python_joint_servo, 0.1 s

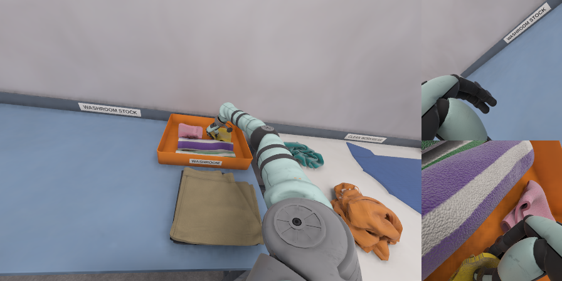R joints 66 72 -59 36 130 -71 -58, 583 -608 829, -1 -38 -93, 71 65 -27, 2, tips 12 27 105, 18 42 105, 3 41 105. L joints 99 89 -78 139 72 -73 99, 491 196 1003, 26 -4 -97, -95 16 -26, 54, tips 13 -6 104, 18 -73 105, 3 -73 105. Torso joints 180. Base. Head -46 29. Camera 167 -66 1311, 50 -63 -60, -70 -70 15
right.servo_j([1.159, 1.265, -1.034, 0.637, 2.263, -1.248, -1.008])
right.gripper.move(0.002)
right.move_thumb(0.012, 0.027, 0.105)
right.move_index(0.018, 0.042, 0.105)
right.move_middle(0.003, 0.041, 0.105)
left.servo_j([1.734, 1.557, -1.353, 2.423, 1.254, -1.273, 1.720])
left.gripper.move(0.054)
left.move_thumb(0.013, -0.006, 0.104)
left.move_index(0.018, -0.073, 0.105)
left.move_middle(0.003, -0.073, 0.105)
torso.move(0.180)
base.move(0.000, 0.000, 0.000)
head.move(-0.800, 0.499)

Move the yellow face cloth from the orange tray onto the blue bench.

right.servo_j([1.161, 1.266, -1.034, 0.639, 2.262, -1.249, -1.005])
right.move_thumb(0.012, 0.026, 0.105)
right.move_index(0.018, 0.046, 0.106)
right.move_middle(0.003, 0.047, 0.106)
left.gripper.move(0.055)
left.move_index(0.018, -0.072, 0.105)
head.move(-0.799, 0.500)
